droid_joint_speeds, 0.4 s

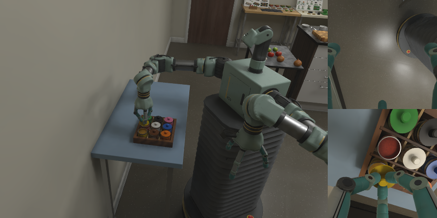R joints 86 36 -81 97 -133 121 57, 519 -179 118, 0 0 -100, -79 61 0, 11, tips 0 -12 146, 12 7 146, -13 8 146. L joints 128 72 -99 125 -114 133 -83, 330 354 264, 0 0 -100, 0 -100 0, 142, tips 0 82 147, 71 -41 147, -71 -41 147. Torso joints 332. Base. Camera 849 810 908, -34 -75 -57, -92 38 4

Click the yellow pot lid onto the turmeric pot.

[-0.03, -0.03, -0.01, -0.05, 0.00, -0.04, -0.03, 1.00, 0.000, 0.000, 0.000, 0.000, 0.000, 0.000, 0.000, 0.000, 0.000, 0.00, 0.00, 0.00, 0.00, 0.00, 0.00, 0.00, 0.00, 0.000, 0.000, 0.000, 0.000, 0.000, 0.000, 0.000, 0.000, 0.000, 0.000, 0.000, 0.000, 0.000]
